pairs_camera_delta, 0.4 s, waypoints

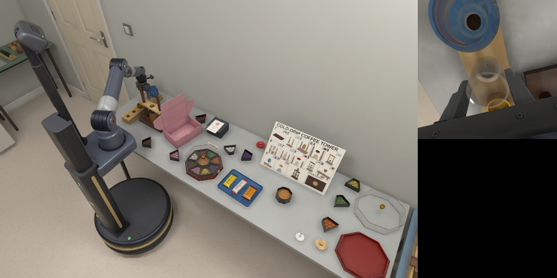R -490 -336 2219, 4 68 73, 82 40 -42, 54. Base. Camera 1476, -4 -68 -73

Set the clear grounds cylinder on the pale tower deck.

position x=+6 y=-71 z=-89 rotation rx=+0.1 ry=+0.0 rz=+0.0 grip=-7 | base forward=+0 left=+0 turn_left=+0.0
